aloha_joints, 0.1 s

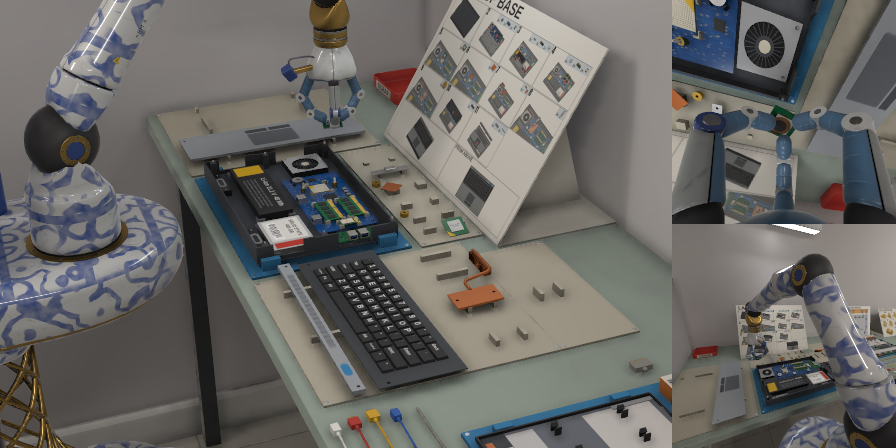R joints -14 32 4 87 -2 62 -57, 546 148 62, -1 0 -100, 24 97 -1, 21, tips 0 -19 132, 16 10 133, -16 9 132. Torso joints 448. Base. Camera -64 -1623 832, 29 84 -46, 94 -34 -3
[-0.246, 0.565, 0.070, 1.512, -0.041, 1.079, -0.999, 0.15, 0.000, -0.019, 0.132, 0.016, 0.010, 0.133, -0.016, 0.009, 0.132, 0.448, 0.000, 0.000, 0.000]

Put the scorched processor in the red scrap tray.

[-0.313, 0.657, 0.062, 1.355, -0.038, 1.133, -0.870, 0.05, 0.000, -0.016, 0.130, 0.011, 0.007, 0.130, -0.012, 0.007, 0.130, 0.448, 0.000, 0.000, 0.000]
